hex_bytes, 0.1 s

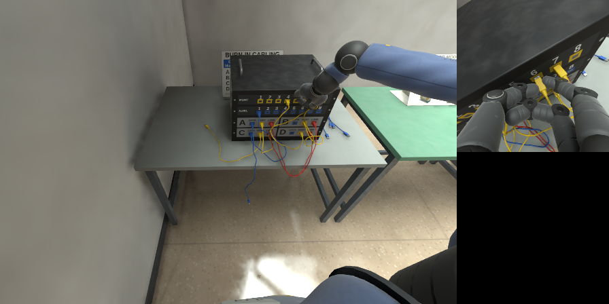R 348 503 799, 7 72 68, 85 32 -43, 0, tips 0 0 168, 15 26 177, -15 -24 120. Base. Head -14 46. Camera 1571, 0 73 69, 100 0 0

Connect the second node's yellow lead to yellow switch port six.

800800800800800800FFF80072D8678008A3842800800800800800800800800
